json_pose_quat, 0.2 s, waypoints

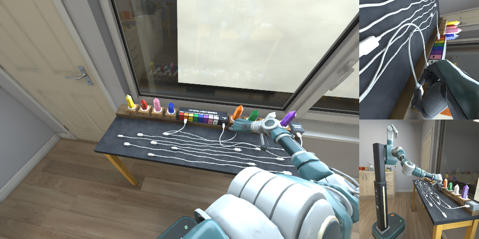R 328 -621 48, 47 -42 -78, 66 75 0, 1, tips 19 35 107, 19 57 108, 6 45 63, -10 43 56, -22 42 51. Base. Head -35 48. Camera 114 -51 694, 55 -38 -74, -57 -82 0
{"arm": {"position": [0.328, -0.621, 0.048], "rotation": [0.312, 0.332, 0.882, -0.119], "gripper": 0.001, "thumb": [0.019, 0.035, 0.107], "index": [0.019, 0.057, 0.108], "middle": [0.006, 0.045, 0.063], "ring": [-0.010, 0.043, 0.056], "little": [-0.022, 0.042, 0.051]}, "base": [0.000, 0.000, 0.000], "head": [-0.608, 0.838]}

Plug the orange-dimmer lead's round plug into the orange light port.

{"arm": {"position": [0.331, -0.625, 0.050], "rotation": [0.313, 0.328, 0.884, -0.117], "gripper": 0.000, "thumb": [0.020, 0.061, 0.086], "index": [0.025, 0.032, 0.087], "middle": [0.006, 0.045, 0.062], "little": [-0.021, 0.041, 0.052]}}
